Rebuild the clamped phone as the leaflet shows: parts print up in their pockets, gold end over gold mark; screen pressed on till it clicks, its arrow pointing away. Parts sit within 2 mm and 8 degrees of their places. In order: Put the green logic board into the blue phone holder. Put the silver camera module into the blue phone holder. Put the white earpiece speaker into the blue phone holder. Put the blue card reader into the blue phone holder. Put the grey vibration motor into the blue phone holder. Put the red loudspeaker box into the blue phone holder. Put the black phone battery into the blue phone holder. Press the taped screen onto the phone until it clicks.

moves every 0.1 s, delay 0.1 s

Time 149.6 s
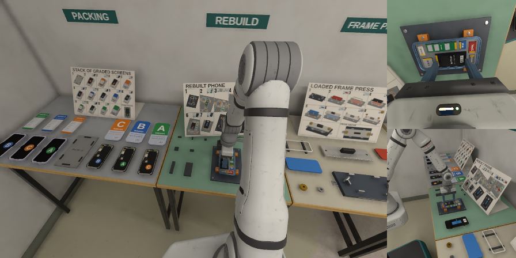C542 R532673381500600500487500401057e532536332

R496500501500500500460
R500500500500500500460
R500499499500500500468
hold
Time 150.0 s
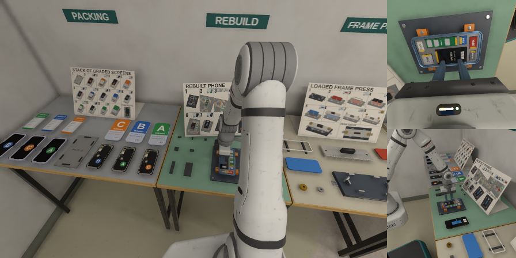C542 R531673381500600500487500401021e531536332

R500500500
hold
hold
hold
R500503500
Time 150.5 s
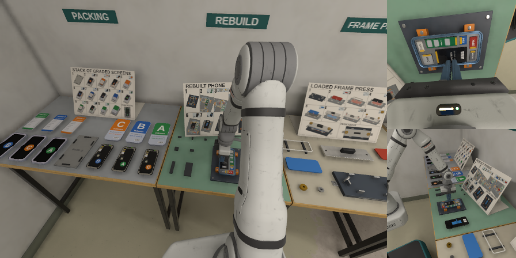C542 R531673381500600500487500401004e531536332

R500506500
R500505500
R500503500
R500502500
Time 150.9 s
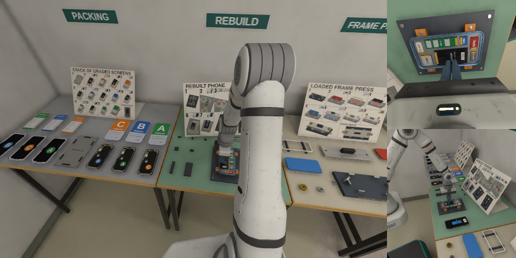C542 R531675381500600500487500401004e531537333

R500502500
hold
R501500499
hold
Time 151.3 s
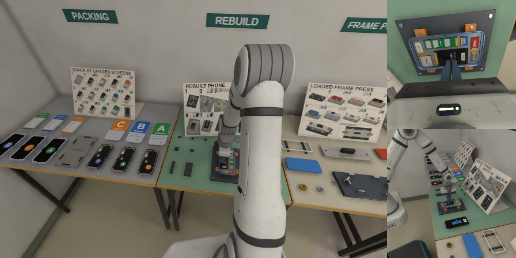C542 R531676381500600500487500401004e532538334

hold
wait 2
R501497500
R501494500
R500492500
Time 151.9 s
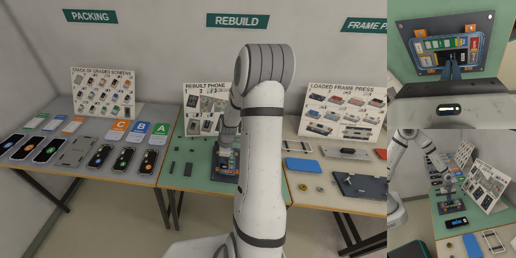C542 R532675381500600500487500401004e532537333

R500493500
hold
hold
hold
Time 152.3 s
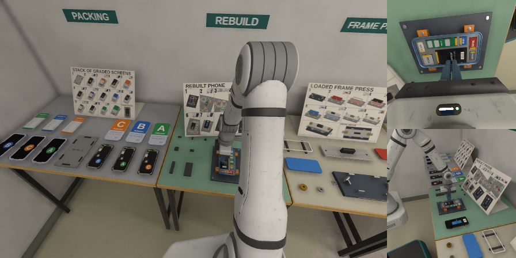C542 R532673381500600500487500401004e532536332

R500499499500500500540
R500499499501500500540
R500500500501500500540
R500500500500500500540
R500500501500500500540
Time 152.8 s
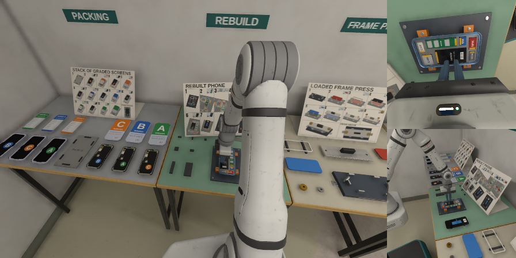C542 R532673381500600501487501401021e532536331

R500500500500500500535
hold
hold
hold
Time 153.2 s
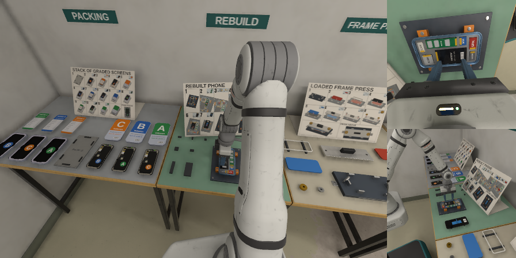C542 R532673381500600501487501401052e532536331

hold
hold
hold
R506497499500500500460
R515495499500500500460
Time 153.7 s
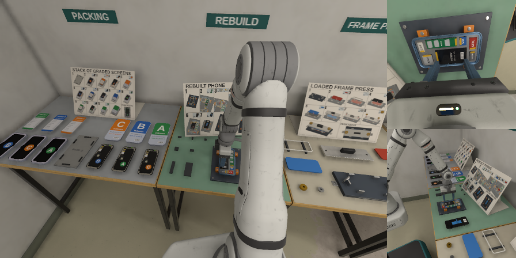C542 R532672381500600501487501401060e532536331

R532494497500499500460
R545496495500499500462
R553497494500499500500
R556496494500499500500
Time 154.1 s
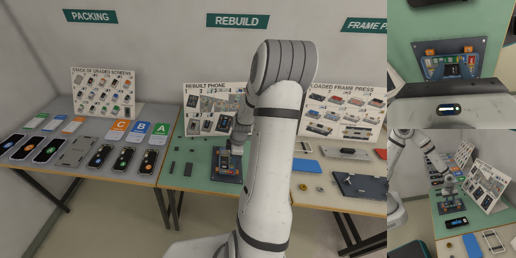C542 R549671379500600501488501401027e541535329

R556496494500499500500
R556496494500499500500
R555497494
R551498494499499499500
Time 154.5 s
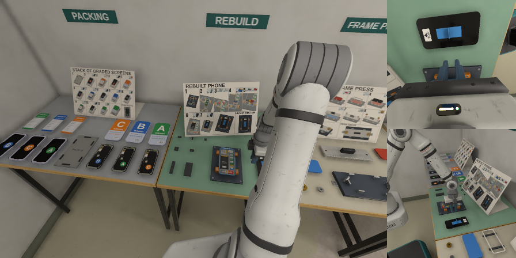C542 R573669377499600501489501401016e554535326

R537501496
R522505498500499500500
R509505499
R503502500
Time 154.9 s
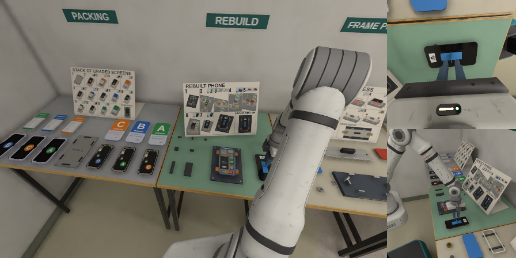C542 R584670376499600500491500400016e560538326

R500499501500500499500
hold
hold
hold
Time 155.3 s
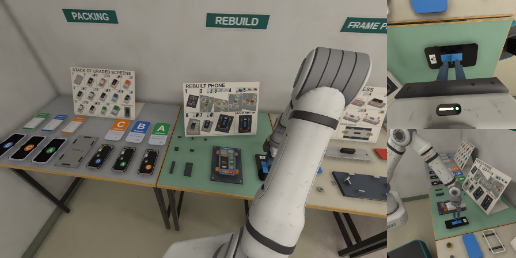C542 R584670376500600500491500400016e560538327

hold
R500505500
R499512500501500500500
R499518500501500499500
R499519499501500499500
R499515500
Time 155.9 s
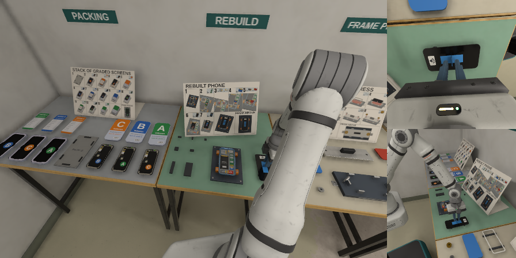C542 R584676377501600501491501400016e561541330

R499510500
hold
R500501500
hold
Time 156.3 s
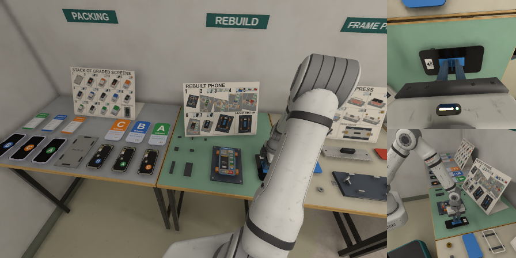C542 R584679377501600502491502400016e562542331

hold
R500500499500501500484
hold
hold
hold
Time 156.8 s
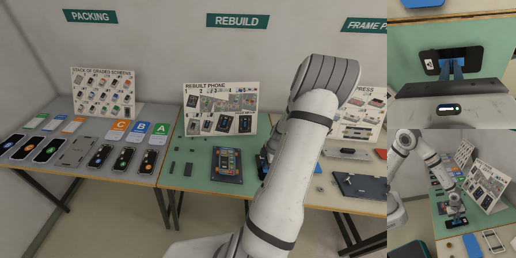C542 R584679376501600502490502401002e562542331

R499496501
R499489501
R489485502
R471486503
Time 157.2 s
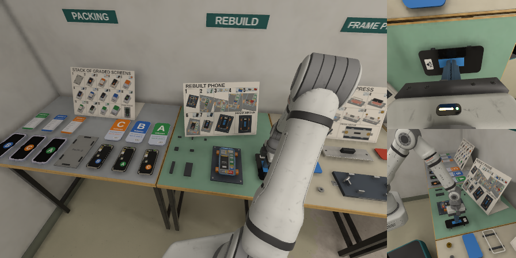C542 R583676377501600502490502401001e560540330

R456489506
R449491507499501500500
R448493507
R447494507499501501500
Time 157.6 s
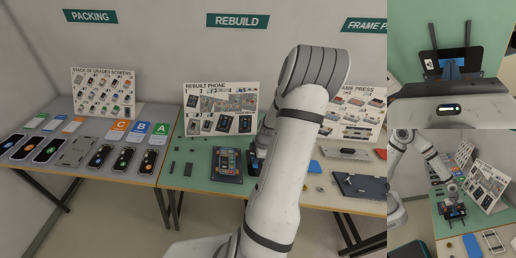C542 R565672379501600501489501401001e548536329

R448494507
R450494507500501501500
R459498506
R473503504
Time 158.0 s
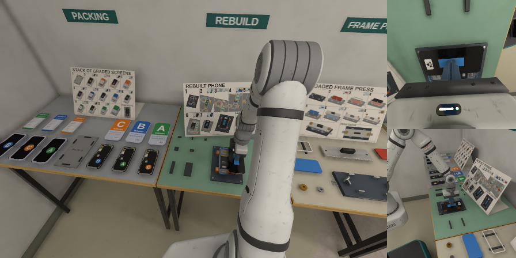C542 R546670381500600500488500401001e539535329

R487505502
hold
R499500500
hold
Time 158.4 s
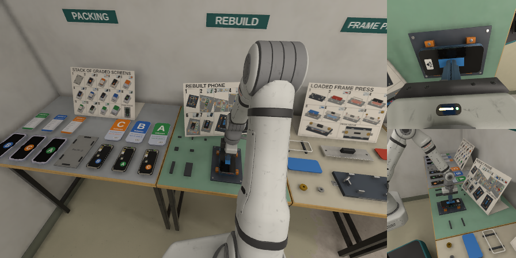C542 R538671382500600500488500401001e535536331

hold
hold
R500499500500501500500
hold
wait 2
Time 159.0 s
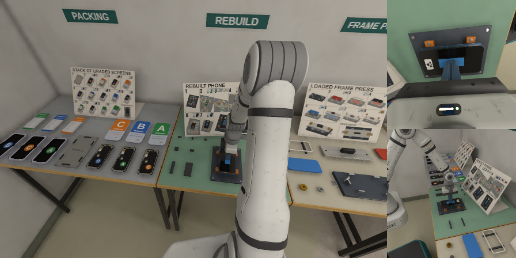C542 R538671382500600500487500401001e535535331

R500503500499500500500
R500506500
R500507500
R500505500
R500505500
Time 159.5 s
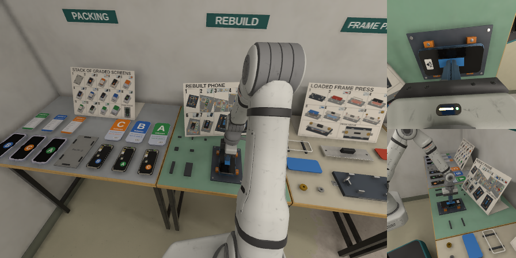C542 R538674382500600499487499401001e535537333

R500505500
R500505500
R500506500
R500508500
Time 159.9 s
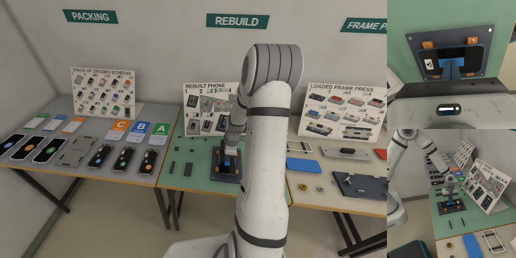C542 R538675382500600500487500401001e535538334

R500510500
hold
hold
R500505500
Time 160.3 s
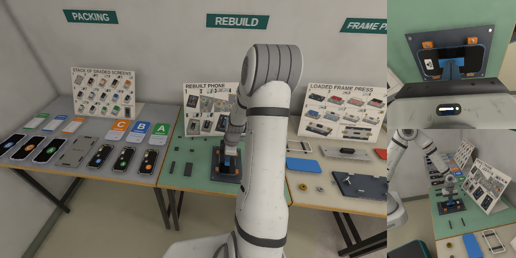C542 R538675383500600500487500401001e535538334

R500502500
R500500500
R500499500
hold
R500498500
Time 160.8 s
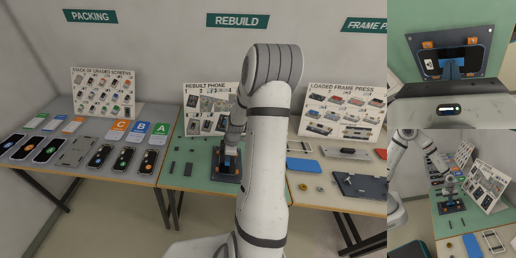C542 R538675382500600500487500401001e535538333

hold
hold
R500500500500500500500
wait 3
R500500500500500500513
hold
hold
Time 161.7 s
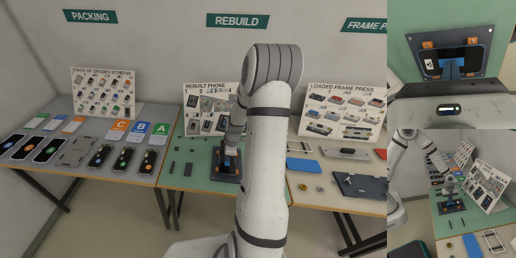C542 R538675382500600500487500401006e535537333

hold
hold
hold
R500497500
R500492500499500500500
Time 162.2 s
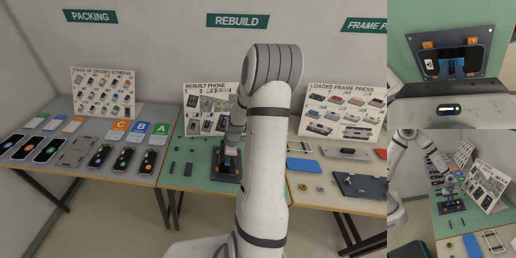C542 R538674382500600500487500401014e535537333

R500484500
R500476500
R500469500
R500464500
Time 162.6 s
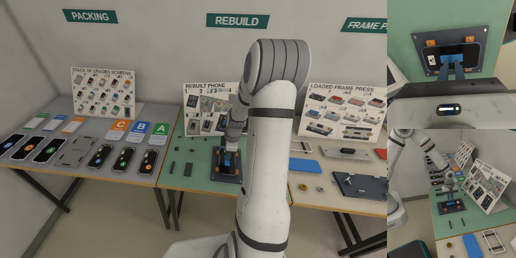C542 R538665382500600499487499401014e535533327

R500465500
R500474499
R500485499
R500494500
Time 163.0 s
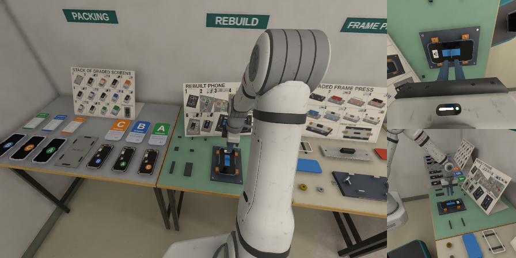C542 R538654382500600499487499401014e534528319

hold
hold
hold
hold
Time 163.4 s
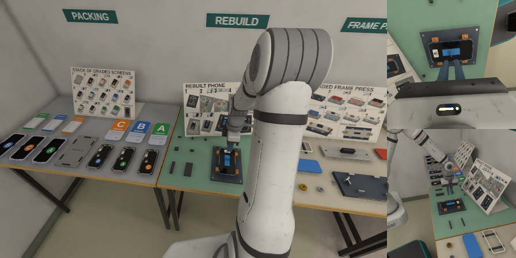C542 R538653382500600499487499401014e534528319

hold
hold
hold
hold
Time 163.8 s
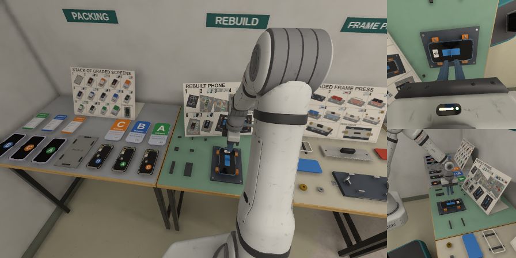C542 R538653382500600499487499401014e534528319

done
